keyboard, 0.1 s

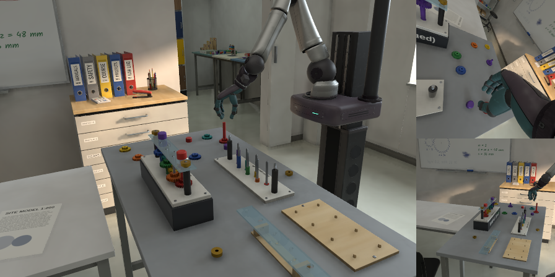R 63 375 1323, 0 100 0, -98 0 20, 25, tips 15 27 124, 21 67 125, 4 67 125, -13 68 122, -27 69 109. Base. Camera 532, -1 34 94, 100 4 0

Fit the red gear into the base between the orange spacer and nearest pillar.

> a1 w9 e4
